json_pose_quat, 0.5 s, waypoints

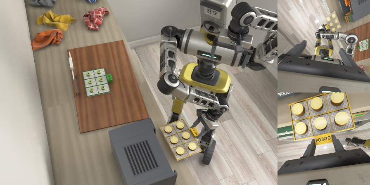R 349 48 47, 36 -38 -85, -71 -70 1, 51. L 330 88 565, 0 0 -100, 0 -100 0, 110. Base. Camera 1175 70 1330, -58 -24 -78, -38 93 0
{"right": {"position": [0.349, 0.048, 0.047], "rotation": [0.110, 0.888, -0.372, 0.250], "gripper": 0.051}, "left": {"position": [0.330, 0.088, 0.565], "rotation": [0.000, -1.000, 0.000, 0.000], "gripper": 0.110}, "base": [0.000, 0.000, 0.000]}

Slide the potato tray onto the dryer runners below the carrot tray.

{"right": {"position": [0.462, 0.084, 0.073], "rotation": [0.113, 0.880, -0.386, 0.254], "gripper": 0.039}}
